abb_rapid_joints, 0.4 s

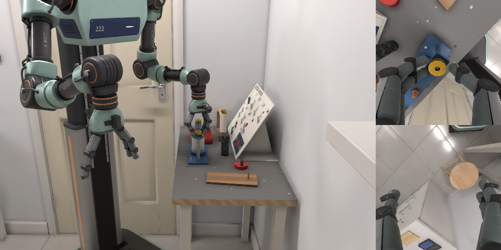R joints 18 20 97 21 -114 -88, 492 -347 293, 0 0 -100, 0 100 0, 126, tips 0 -75 146, 12 74 147, -12 74 147. L joints -20 5 115 5 -95 74, 306 259 153, 0 0 -100, -31 -95 0, 34, tips 0 26 146, 12 -25 147, -12 -26 147. Torso joints 932. Base. Camera 1135 -818 672, -60 73 -34, 77 64 0
T_ROB_R: MoveAbsJ [18.0,20.3,96.5,21.3,-114.1,-87.5], vmax, fine, tool0;
T_ROB_R: g_MoveTo 126.1;
T_ROB_R: Set_thumb [0.0,-74.9,145.6];
T_ROB_R: Set_index [11.5,73.6,146.7];
T_ROB_R: Set_middle [-11.5,73.6,146.7];
T_ROB_L: MoveAbsJ [-20.1,5.4,115.0,4.8,-94.9,74.0], vmax, fine, tool0;
T_ROB_L: g_MoveTo 34.3;
T_ROB_L: Set_thumb [0.0,26.2,145.5];
T_ROB_L: Set_index [11.5,-24.8,146.5];
T_ROB_L: Set_middle [-11.5,-25.5,147.2];
Set_torso [932.1];
Set_base [0.0,0.0,0.0];

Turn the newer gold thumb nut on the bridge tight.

T_ROB_L: MoveAbsJ [-20.0,5.7,114.8,5.3,-94.6,127.0], vmax, fine, tool0;
T_ROB_L: g_MoveTo 28.6;
T_ROB_L: Set_thumb [0.0,23.2,144.5];
T_ROB_L: Set_index [11.5,-22.8,146.5];
T_ROB_L: Set_middle [-11.5,-21.5,146.2];
Set_base [-0.1,-0.1,0.0];
